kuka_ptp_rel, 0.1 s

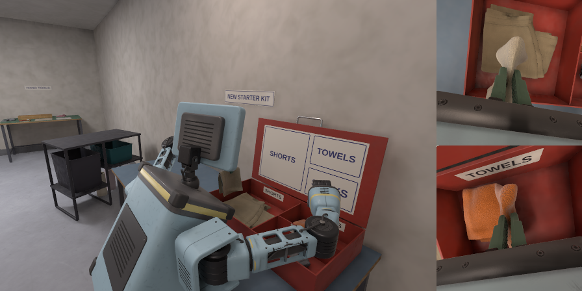R joints 124 28 -87 63 83 -76 -146, 718 -211 950, 34 8 -94, 4 -100 -7, 8. L joints 153 49 -91 114 97 -92 -118, 498 219 1112, 41 -1 -91, -5 -100 -1, 11. Torso joints 362. Base. Camera -223 -668 1561, 56 78 -26, 81 -58 1

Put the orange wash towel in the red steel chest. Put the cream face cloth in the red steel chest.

R: PTP_REL {A1 -0.50, A2 0.68, A3 0.01, A4 0.35, A5 -0.18, A6 0.43, A7 -0.30}
R: GRIP(4.3)
L: GRIP(6.5)
